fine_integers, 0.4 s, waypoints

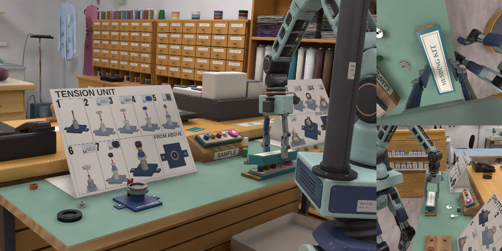R 446 137 72, -12 -5 -99, -74 -66 12, 56. Base. Camera -927 457 410, 98 -2 -19, -1 -100 5
44623,13707,7232,27785,-12399,-1360,5649,0,0,0

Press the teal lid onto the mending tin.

44632,13731,6941,27800,-12403,-1280,4456,4,2,0
